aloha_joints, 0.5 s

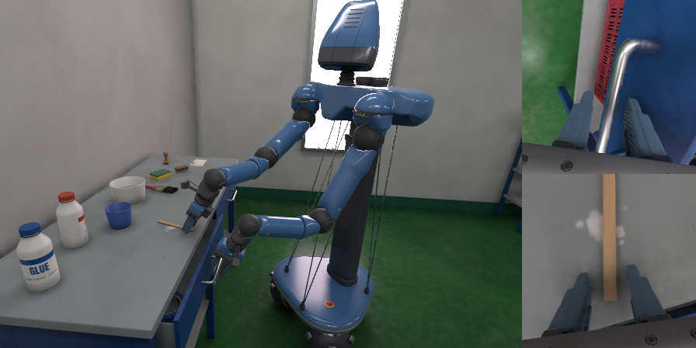R joints -30 64 32 -26 -86 -112, 736 44 175, 36 -30 -88, -63 -77 0, 42. L joints 2 25 82 16 -82 -122, 676 179 51, 42 -26 -87, 74 -45 50, 36. Torso joints 478. Camera 940 1012 747, -43 -83 -35, -90 44 3
[0.043, 0.441, 1.436, 0.285, -1.439, -2.130, 0.39, -0.516, 1.121, 0.565, -0.453, -1.508, -1.952, 0.44, 0.478]

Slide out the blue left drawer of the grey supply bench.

[0.041, 0.443, 1.428, 0.285, -1.430, -2.130, 0.00, -0.514, 1.124, 0.556, -0.453, -1.500, -1.950, 0.02, 0.478]
